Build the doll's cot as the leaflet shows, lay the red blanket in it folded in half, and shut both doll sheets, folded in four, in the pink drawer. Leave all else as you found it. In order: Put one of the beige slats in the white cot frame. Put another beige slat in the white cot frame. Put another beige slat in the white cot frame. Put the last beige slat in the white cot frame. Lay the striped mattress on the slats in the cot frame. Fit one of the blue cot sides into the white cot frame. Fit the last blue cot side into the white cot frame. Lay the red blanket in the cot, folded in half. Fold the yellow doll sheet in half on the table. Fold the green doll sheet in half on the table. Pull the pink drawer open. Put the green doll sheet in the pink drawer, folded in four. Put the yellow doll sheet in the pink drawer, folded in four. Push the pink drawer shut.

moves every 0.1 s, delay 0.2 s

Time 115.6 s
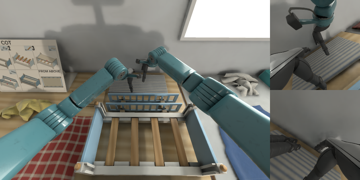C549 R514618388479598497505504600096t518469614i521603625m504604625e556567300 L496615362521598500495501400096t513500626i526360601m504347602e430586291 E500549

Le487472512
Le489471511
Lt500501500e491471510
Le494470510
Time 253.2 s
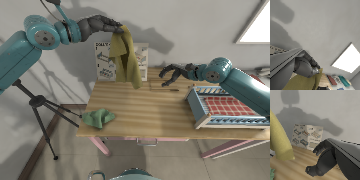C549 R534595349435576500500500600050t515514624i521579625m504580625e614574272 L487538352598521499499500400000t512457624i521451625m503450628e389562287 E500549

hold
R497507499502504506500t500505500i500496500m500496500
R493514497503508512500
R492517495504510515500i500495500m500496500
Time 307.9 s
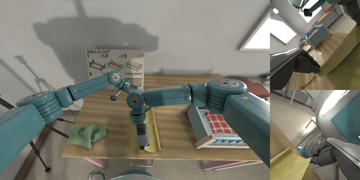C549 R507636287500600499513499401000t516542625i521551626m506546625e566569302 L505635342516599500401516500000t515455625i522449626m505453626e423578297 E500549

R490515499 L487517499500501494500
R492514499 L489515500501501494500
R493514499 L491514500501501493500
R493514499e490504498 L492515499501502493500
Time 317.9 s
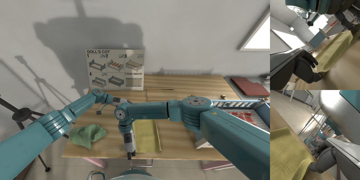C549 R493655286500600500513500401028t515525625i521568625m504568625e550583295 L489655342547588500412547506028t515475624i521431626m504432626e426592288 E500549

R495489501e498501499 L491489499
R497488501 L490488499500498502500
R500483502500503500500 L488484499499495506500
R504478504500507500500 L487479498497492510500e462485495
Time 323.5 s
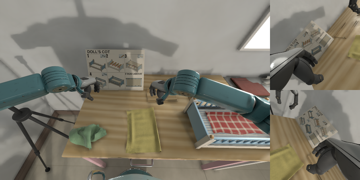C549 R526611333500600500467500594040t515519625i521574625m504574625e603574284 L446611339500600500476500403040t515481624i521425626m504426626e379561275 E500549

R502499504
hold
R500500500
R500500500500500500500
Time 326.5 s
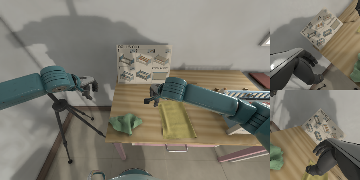C549 R523618333500600500492500600051t515514625i521580626m504580625e595580286 L445610339500600500482500402040t515481624i521425626m504426626e379561275 E500549

R484530490500510500500
R484530490500510500500e479516496
R485529490501510500500
R485529491501510500500
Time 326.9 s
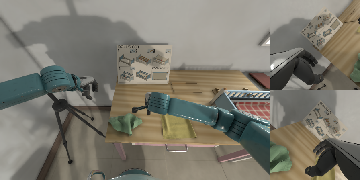C549 R516631330500600499507501600055t515512625i521582625m504582625e586589285 L445610339500600500482500402040t515481624i521425626m504426626e379561275 E500549

R484530490500509500500
R485527491500509500500
R491517494
R497506498500502500500
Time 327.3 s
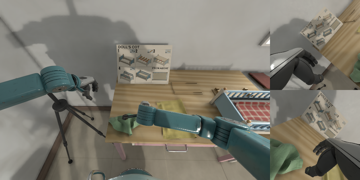C549 R510644326500600500522500598056t515512625i521582625m504582625e576596282 L445610339500600500482500402040t515481624i521425626m504426626e379561275 E500549

R500501500
hold
hold
R502498501501492501500t500506500i500495500m500495500
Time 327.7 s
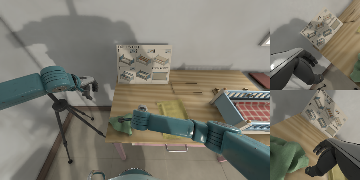C549 R507648324500600500527500596056t515512625i521582625m504582625e572598281 L445610339500600500482500402040t515481624i521425626m504426626e379561275 E500549

R504497502502485503500e524492502
R506496503503482504500t500506500i500495500m500495500e529489502
R506496504503481504500t500505500i500495500m500495500
R505496503502481504500t500504500i500495500m500495500
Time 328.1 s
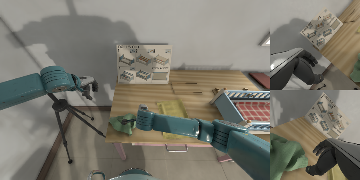C549 R508647325497600502513499599047t515516625i521578625m504578625e577597281 L445610339500600500482500402040t515481624i521425626m504426626e379561275 E500549

R505496503502482504500t500502500i500498500m500499500
R505496503502482504500t501511498i500493499m500496499
R505497503502482504500t500502500i500498500m500499500
R505497503502481505500t500510498i500492499m500495499
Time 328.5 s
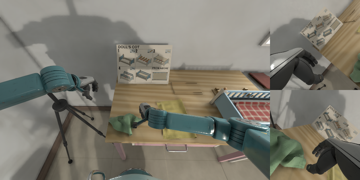C549 R510646326491600504486495599039t515520625i521574625m504574625e588592281 L445610339500600500482500402040t515481624i521425626m504426626e378561275 E500549

R505496504502481505500t499496500i500502500m500500501
R506496504502482504500e519481502
R505496504503482504500t500494501m500502500e516480504
R505497503502482504500t500497501
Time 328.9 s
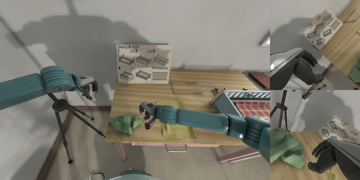C549 R512644328484599503460490591029t515526623i521569625m504571625e597586280 L445610339500600500482500402040t515481624i521425626m504426626e378561275 E500549

R504498503502481504500
R503499502502481504500
R502500502502482504500
R501501502503483506500
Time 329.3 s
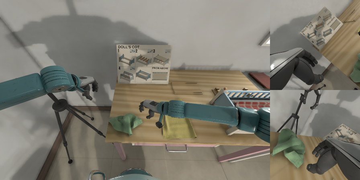C549 R514643329478598502437484576036t515521624i521572625m504573625e603578282 L445610339500600500482500402040t515481624i521425626m504426626e378561275 E500549

R501502502504483507500
R500503502505484508500
R499504503506484509500
R498506502506484509500
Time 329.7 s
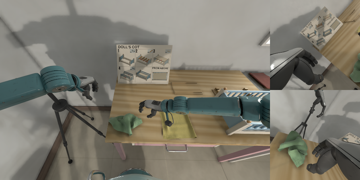C549 R514644329471596500423476560036t515521625i521572625m504573625e603568287 L445610339500600500482500402040t515481624i521425626m504426626e378561275 E500549

R498506501505484509500
R497507500505484509500e481505509
R496508500506484509500e485515503
R496509499505484509500e485521500
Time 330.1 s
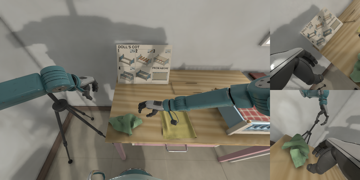C549 R513646330457590500416460535036t515521625i521572625m504573625e595560296 L445610339500600500482500402040t515481624i521425626m504426626e379561275 E500549

R496508500505484509500e484524499
R496508500506485509500e481525498
R496508500506485509500e475526498
R495507501506484509500e470528497
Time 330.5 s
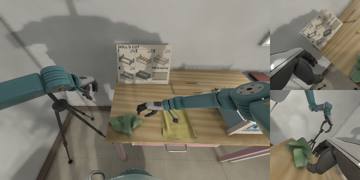C549 R511648330447585497416448515036t515521625i521572625m504573625e588568296 L445610339500600500482500402040t515481624i521425626m504426626e379561275 E500549

R494506501505485508500e465529496
R492506500503490505500
R490504499502496502500
R488503498
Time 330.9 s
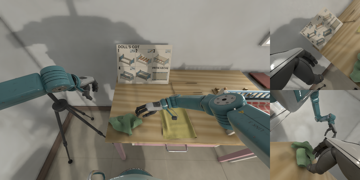C549 R508651330437577490423437489036t515521625i521572625m504573625e576580295 L445610339500600500482500402040t515481624i521425626m504426626e379561275 E500549

R488502498500500500500
R487502498
R486502498
R486501498
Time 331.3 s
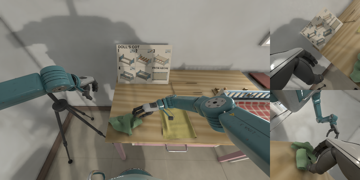C549 R503653329437577489424436487036t515521625i521572625m504573625e570583295 L445610339500600500482500402040t515481624i521425626m504426626e378561275 E500549

R488501498
R492501499
hold
hold
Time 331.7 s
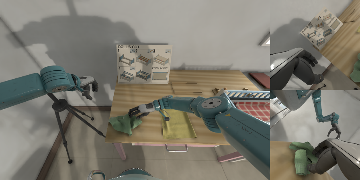C549 R498653328437577489424436487036t515521625i521572625m504573625e567583295 L445610339500600500482500402040t515481624i521425626m504426626e378561275 E500549

hold
hold
hold
hold
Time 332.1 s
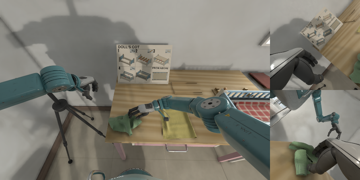C549 R498653328437577489424436487036t515521625i521572625m504573625e566584295 L445610339500600500482500402040t515481624i521425626m504426626e378561275 E500549

R501500501
hold
R500500500
hold
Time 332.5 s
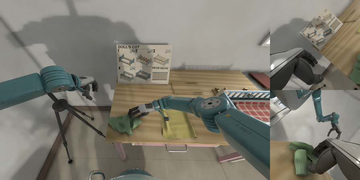C549 R498653329437577489424436487036t515521625i521572625m504573625e566584295 L445610339500600500482500402040t515481624i521425626m504426626e378561275 E500549

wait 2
Rt500506500i500496500m500496500
hold
Rt500506500i500496500m500496500
Rt500505500i500496500m500496500
Rt500505500i500496500m500496500
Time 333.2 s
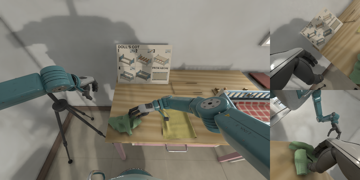C549 R498653329437577489424436487028t515526625i521569625m504569625e566584295 L445610339500600500482500402040t515481624i521425626m504426626e378561275 E500549

Rt500505500i500496500m500496500
Rt500504500i500496500m500496500
Rt500505500i500496500m500496500
Rt500505500i500496500m500496500
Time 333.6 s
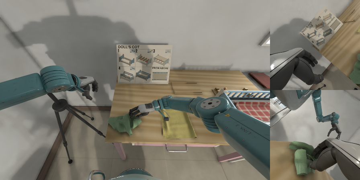C549 R498653329437577489424436487018t515531625i521564625m504565625e566584295 L445610339500600500482500402040t515481624i521425626m504426626e378561275 E500549

Rt500505500i500496500m500496500
Rt500505500i500496500m500496500
Rt500505500i500496500m500496500
Rt500505500i500496500m500496500
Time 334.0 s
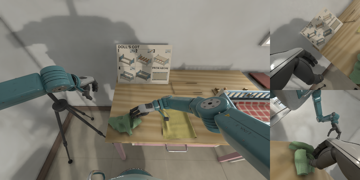C549 R498653329437577489424436487008t515537625i521560625m504560625e566584295 L445610339500600500482500402040t515481624i521425626m504426626e378561275 E500549

Rt500506500i500495500m500495500
Rt500506500i500495500m500495500
Ri500494500m500495500
Rt500502499i500492499m500494500
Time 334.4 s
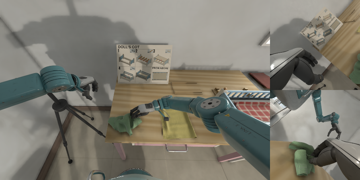C549 R498653329437577489424436487000t515541625i521556626m504556626e566584295 L445610339500600500482500402040t515481624i521425626m504426626e378561275 E500549

Ri500491498m500493499
Rt500505498i499494498m500495499
Rt501521494i498490496m501496497
Rt502532489i498484493m501493495
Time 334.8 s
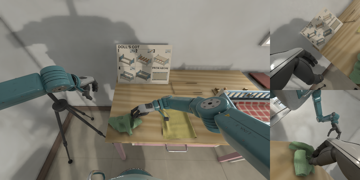C549 R498653329437577489424436487000t515537626i522552626m504551627e566584295 L445610339500600500482500402040t515481624i521425626m504426626e378561275 E500549

Rt504540483i498480490m501490493
Ri499479490
Rm501489494
hold
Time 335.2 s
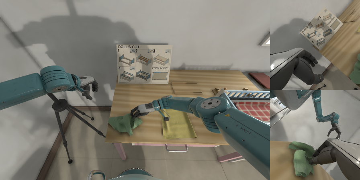C549 R498653329437577489424436487000t513539626i517552626m504552626e566584295 L445610339500600500482500402040t515481624i521425626m504426626e379561275 E500549

hold
hold
Rt503536484
hold
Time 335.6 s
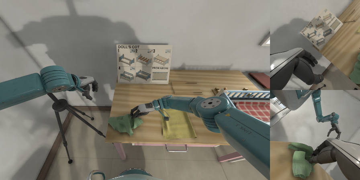C549 R498653329437577489424436487000t516541626i523554627m503552626e566583295 L445610339500600500482500402040t515481624i521425626m504426626e378561275 E500549

hold
hold
hold
hold
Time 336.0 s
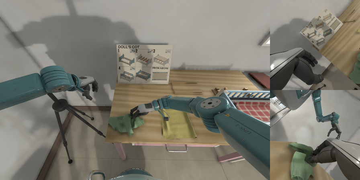C549 R497653329437577489424436487000t515544625i523556627m502553626e566584294 L445610339500600500482500402040t515481624i521425626m504426626e379561275 E500549

hold
hold
hold
R499488500501501499500 L500500499500498496500t500499500i500501500m500501500
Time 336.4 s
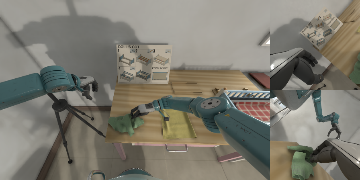C549 R498653329437577489424436487000t515545625i523555627m502552626e566584294 L445610339500600500482500402040t515481624i521425626m504426626e379561275 E500549

R497477500501502497500e532476508 L500501499501497491500t500495499i500504499m500503499
R497471500502503496500e533471509 L500501498501496489500t500498500i500502500m500502500
R497471499502503496500 L499501498501496489500t500495499i500504499m500502499
R497471499501502496500 L499501498501496488500t500501500i500499500m499500500
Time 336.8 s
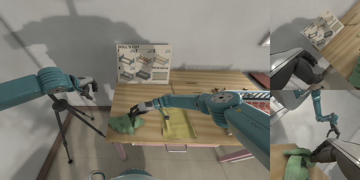C549 R497647329439579491422438488000t515545625i523555627m502553626e573579296 L445610339508600501485502401036t515478624i521428625m504427625e377561273 E500549

R497472500501502496500 L500502498501496488500
R497472500502502496500 L500501498501496489500t500502501i500499501
R497471500501502496500 L500501498501496489500m500499500
R498471500501502496500 L500502498501496489500
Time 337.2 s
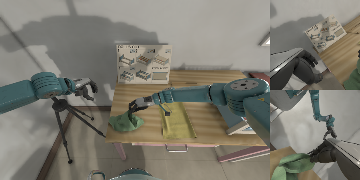C549 R496635329444583496418444490000t515545625i523555627m502553626e582567299 L446611338525597503492505400035t515478624i521428625m504428625e374561267 E500549

R498472501501503496500 L500502498501496489500
R498470501501503496500 L500501498501495489500
R499467502501503495500 L500501498501496489500
R500464503500503493500 L500502498501496489500
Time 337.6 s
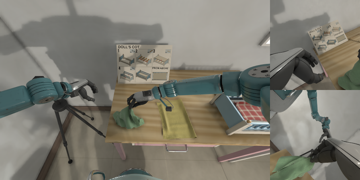C549 R495623329449586499414449492000t515545625i523555627m502553626e587556301 L447611337540592506499507400036t515479625i521428626m504427625e372562263 E500549

R500462503499503493500 L500502498501496488500
R501461504499503493500 L500502498501496488500
R501461504499503492500 L499502498501496489500
R501461505498503492500 L500502498501496489500
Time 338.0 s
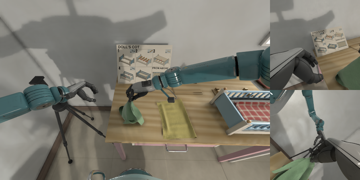C549 R495608330457590501410457496000t515545625i523555627m502553626e588539301 L447611337554584510506508401036t515478625i521428626m504427625e370562258 E500549

R502461505498504492500 L500502498501496489500
R502461505499504492500 L500502498501496489500
R502461505499504493500 L500502498501496489500
R502461505499503493500 L501502498501495489500
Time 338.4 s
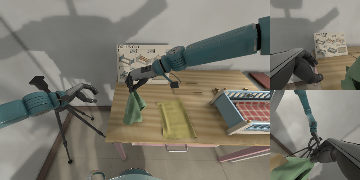C549 R497594332466594501406466501000t515545625i523555627m502553626e585519299 L448612336565575514512508401036t515478625i521428626m504427625e369564254 E500549

R502461505499503492500 L501503498501495489500
R501461505499503492500e487468483 L501503498501496489500
R501461505499504492500e491476485 L501502498501496489500
R502461505499504493500e492479485 L502502498501496489500
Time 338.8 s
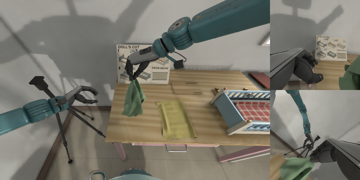C549 R498575334478598501403478507000t515545625i523555627m502553626e578502293 L448613335576562520521506402036t515478625i521428626m504427625e369567250 E500549

R502461505499504493500e491481486 L501503498501496489500
R501461505499504492500e491485489 L501503498501496489500
R502461505499503492500e492488491 L501502498501496489500
R502462505499503492500e492491493 L501502498501496488500
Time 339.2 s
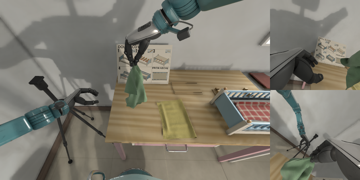C549 R499559336489599501401489513000t515545625i523555627m502553626e574492286 L449613334583549525527504404036t515478625i521428626m504427625e371574245 E500549

R502464505499504493500e491493495 L501503498501496489500
R501478503e494496497 L501502498501497494500
R500492501500501498500e498499499
hold
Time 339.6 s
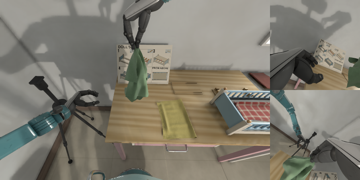C549 R500543339499600500402499518000t515546625i523555627m502553626e571488283 L450613334588535531533500406036t515478625i521428626m504427625e375582238 E500549

hold
hold
hold
hold
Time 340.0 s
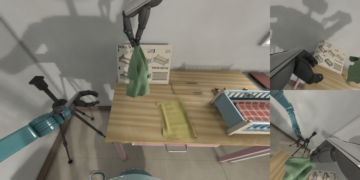C549 R500543339500600500402500518000t515546625i523555627m502553626e570488283 L450613334588535531533500406036t515478625i521428626m504427625e376584237 E500549

hold
hold
hold
hold
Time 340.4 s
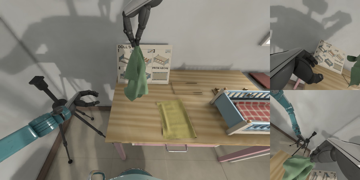C549 R500543339500600500402500518000t515546625i523555627m502553626e570488283 L450613334588535531533500406036t515478625i521428626m504427625e376584237 E500549

hold
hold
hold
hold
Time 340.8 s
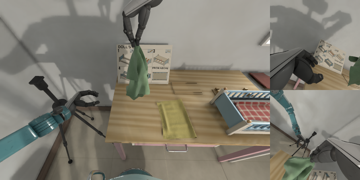C549 R500543339500600500402500518000t515546625i523555627m502553626e570488283 L450613334588535531533500406036t515478625i521428626m504427625e376584237 E500549

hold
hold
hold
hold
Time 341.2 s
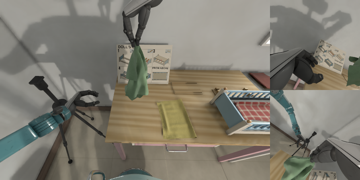C549 R500543339500600500402500518000t515546625i523555627m502553626e570488283 L450613334588535531533500406036t515478625i521428626m504427625e376584237 E500549

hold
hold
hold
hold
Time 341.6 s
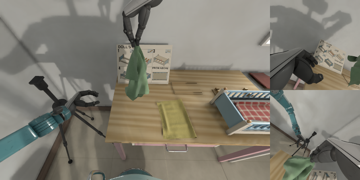C549 R500543339500600500402500518000t515546625i523555627m502553626e570488283 L450613334588535531533500406036t515478625i521428626m504427625e376584237 E500549

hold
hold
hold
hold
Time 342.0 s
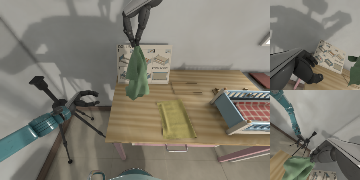C549 R500543339500600500402500518000t515546625i523555627m502553626e570488283 L450613334588535531533500406036t515478625i521428626m504427625e376584237 E500549

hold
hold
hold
L509505500502501493500t500498499i500503499
L518510500504502486500t500493499i500505499m500502500
